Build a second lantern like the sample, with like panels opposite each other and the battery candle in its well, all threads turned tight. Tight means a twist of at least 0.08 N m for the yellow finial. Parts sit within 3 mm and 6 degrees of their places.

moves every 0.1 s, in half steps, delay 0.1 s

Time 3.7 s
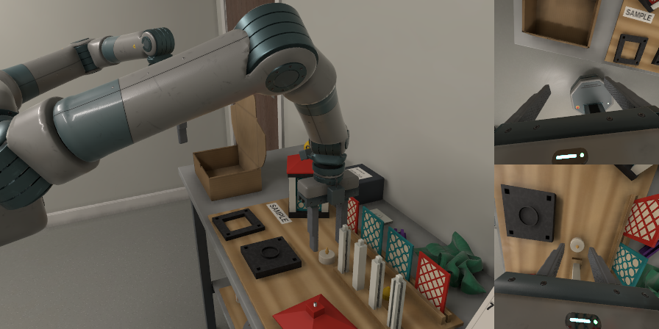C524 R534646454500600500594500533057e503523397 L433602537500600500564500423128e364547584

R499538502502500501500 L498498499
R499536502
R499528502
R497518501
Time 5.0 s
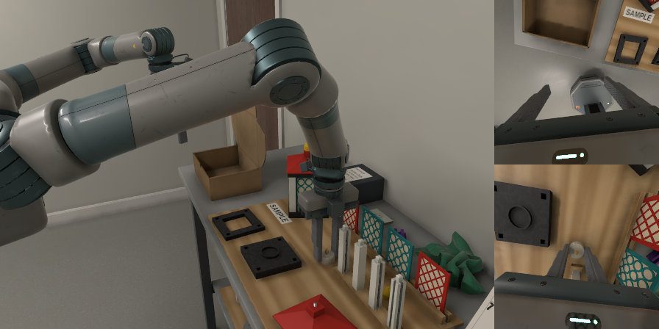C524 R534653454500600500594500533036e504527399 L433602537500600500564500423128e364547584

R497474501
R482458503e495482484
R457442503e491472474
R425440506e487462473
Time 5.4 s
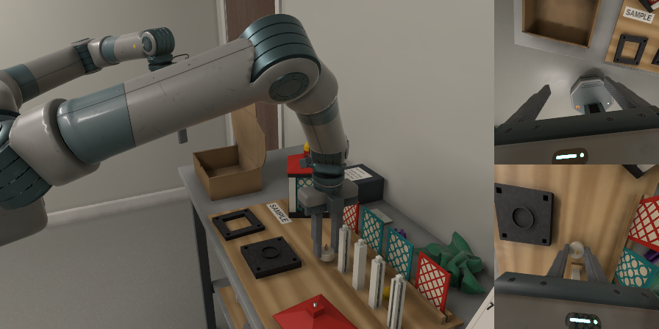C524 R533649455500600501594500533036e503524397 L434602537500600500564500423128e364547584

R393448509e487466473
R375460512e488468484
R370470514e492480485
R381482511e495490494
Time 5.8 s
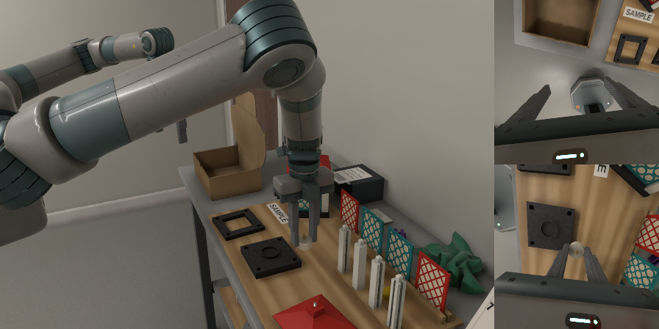C524 R516642456501600501594499533036e501518393 L433602537500600500564500423128e364547584

R394494511e498496506
R418508508e501502517
R441520507
R465524504
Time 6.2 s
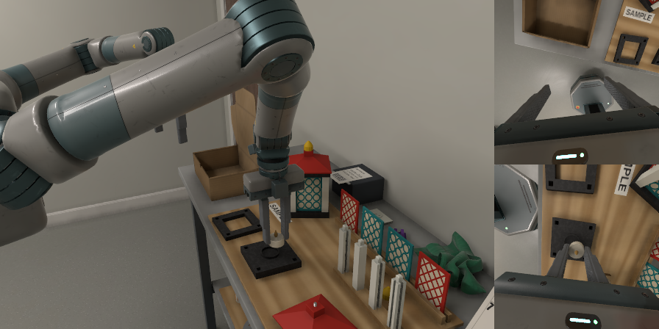C524 R503642457500600500594500533036e501517394 L433602537500600500564500423128e364547584

R481524500
R492516500
hold
hold
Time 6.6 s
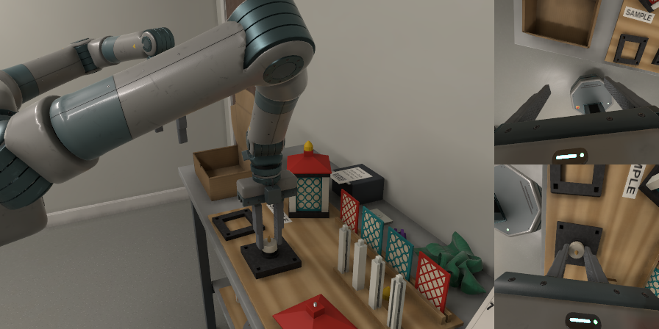C524 R501645458500600500594500533036e501519396 L434602537500600500564500423128e364547584

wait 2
R498500499
R498502499
R498504499
R498506499
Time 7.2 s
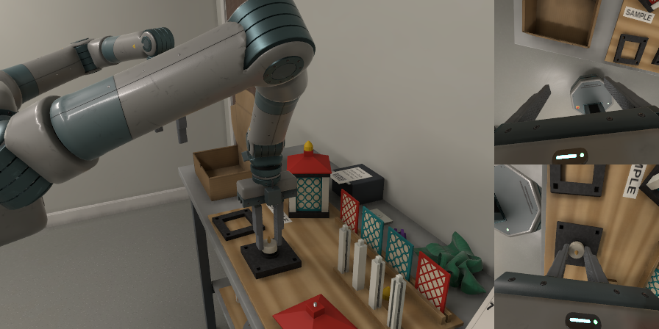C524 R501646458500600500594500533036e501519396 L433602537500600500564500423128e364547584

R497508501
R497510501
R498512499
R498512499
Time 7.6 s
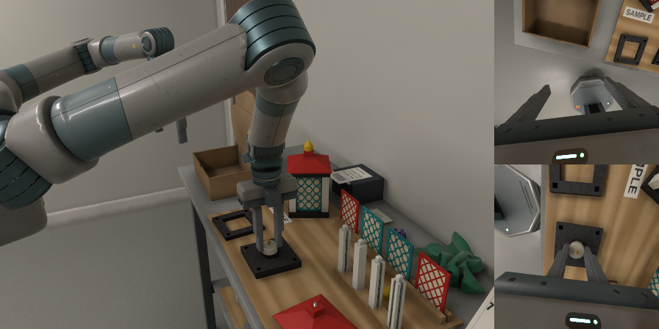C524 R501647458500600500594500533036e502520397 L433602537500600500564500423128e364547584

hold
R498504499
hold
hold
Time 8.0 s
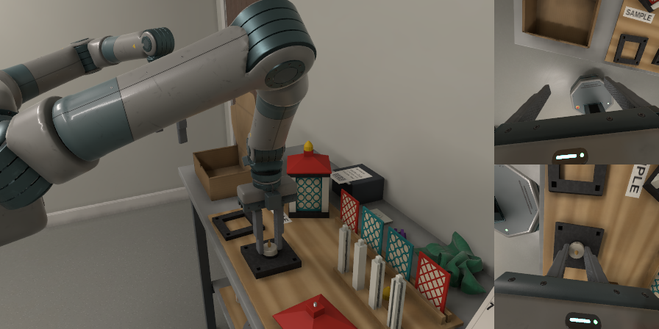C524 R501649458500600500594500533036e502521397 L433602537500600500564500423128e364547584

R498500499500500500513
hold
hold
hold
R498488499
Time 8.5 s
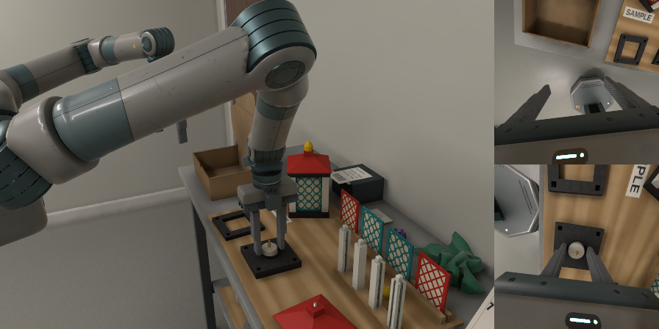C524 R501649458500600500594500533049e502521397 L433602537500600500564500423128e364547584

R496472499
R503442497
R511410493
R530390484
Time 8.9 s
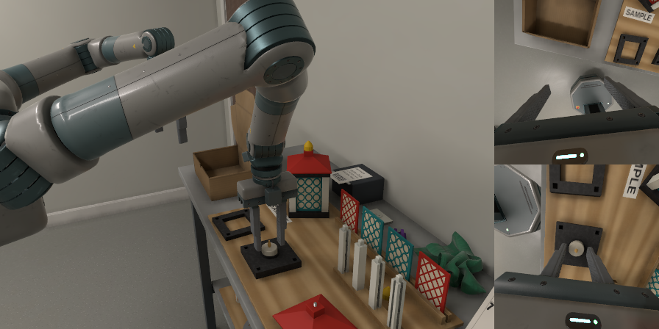C524 R501643457500600500594500533049e501517394 L434602537500600500564500423128e364547584

R555386471
R582398458
R604416448
R620432443e497514434
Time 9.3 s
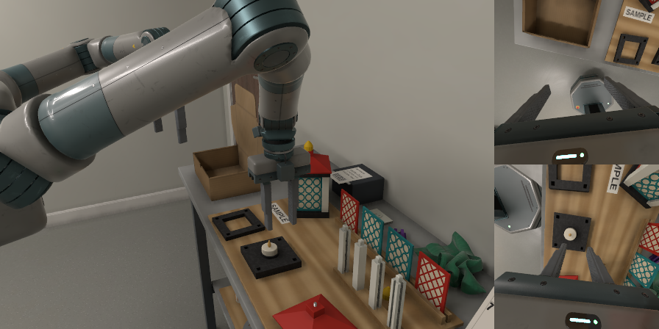C524 R512627453500600501594500533049e498512382 L433602537500600500564500423128e364547584

R628442439498502499500e501522444
R628452437
R626466438
R604496446
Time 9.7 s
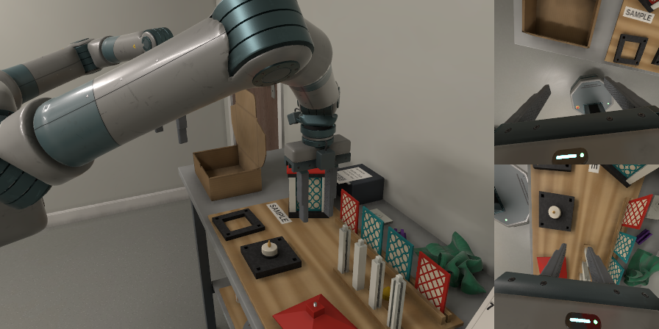C524 R532619444499600500595500532049e498515374 L434602537500600500564500423128e364547584

R570538463
R538566480
R515574492
R503566497
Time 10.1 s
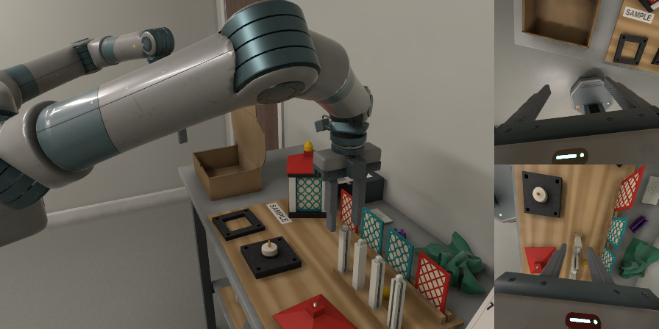C524 R541626440499600500595501532049e500521374 L434602537500600500564500423128e364547584

R498550499
R498534499
hold
hold
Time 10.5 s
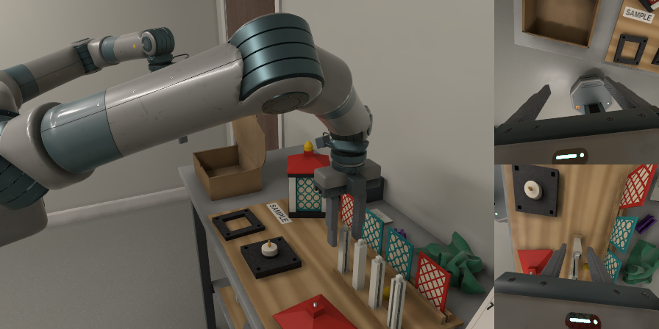C524 R541633439500600500595500532049e502524376 L434602536500600500564500423128e364547584

R497500501
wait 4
R496498501
hold
hold
hold
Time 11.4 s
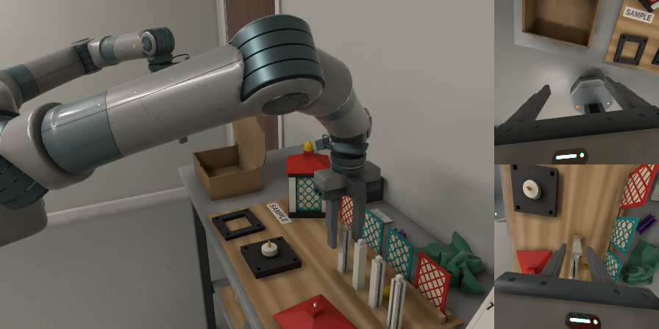C524 R541634440500600500595500532049e502524376 L434602537500600500564500423128e364547584

R497496501500500500460
R499496502500500500460
R500496500500500500460
R500494500
R498482499
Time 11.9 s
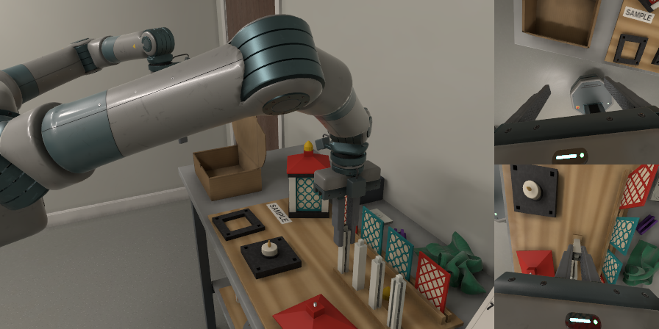C524 R541634440500600500595500532017e502524376 L434602537500600500564500423128e364547584

R496464501
R481442509
R461426517
R429430533e483456501
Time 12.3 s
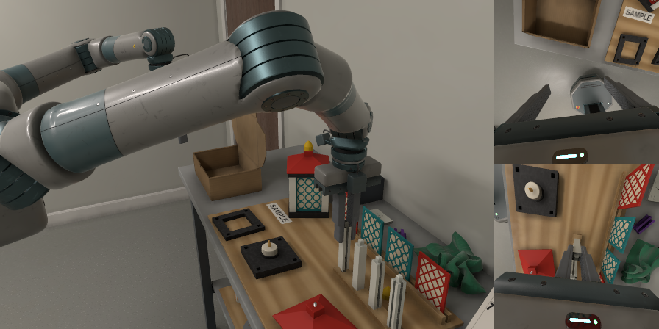C524 R540629440500600500595500532017e500520375 L434602536500600500564500423128e364547584

R400442545e484454512
R378458555e485454522
R371468559e485454535
R366472561e485454543
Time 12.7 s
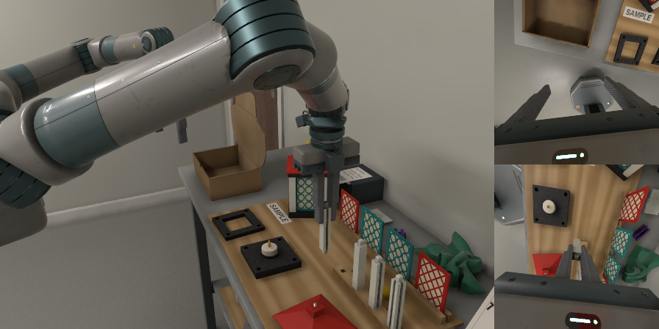C524 R526620447500600500595500532017e497513377 L433602536500600500564500423128e364547584

R366474561e484454552
R364474561e489468549
R367478559e495480551
R372492557e502496553
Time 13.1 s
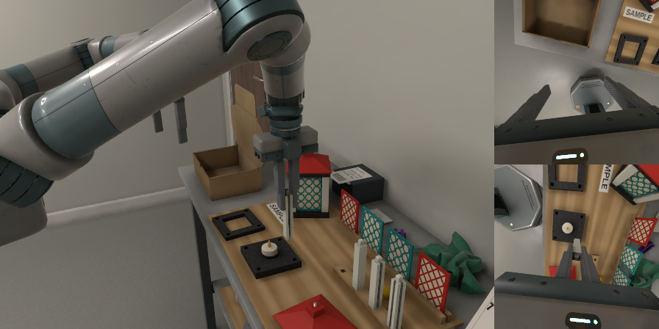C524 R506616456501600500595500532017e495506383 L433602537500600500564500423128e364547584

R386512551e513516554
R408536541e518528556
R434552530e520534552
R459556517e517532545
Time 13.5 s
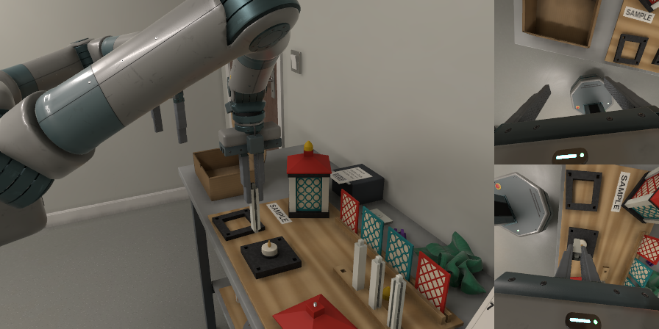C524 R490619463500600499595500532017e496508391 L433602537500600500564500423128e364547584

R477552507500500500500e515530534
R489538503
R494526500
hold
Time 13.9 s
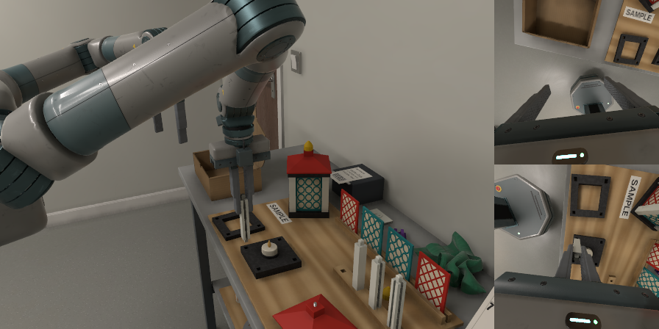C524 R486626465500600499595500532017e498511395 L433602537500600500564500423128e364547584

hold
hold
R498500499
hold
hold
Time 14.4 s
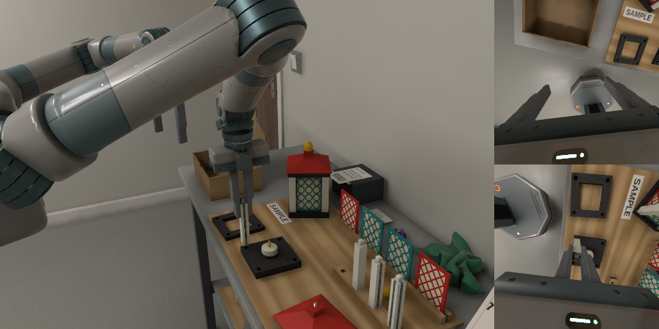C524 R486628465500600499595500532017e498512396 L433602537500600500564500423128e364547584

hold
hold
R499498497
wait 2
R498500499
R498502499
R498506499
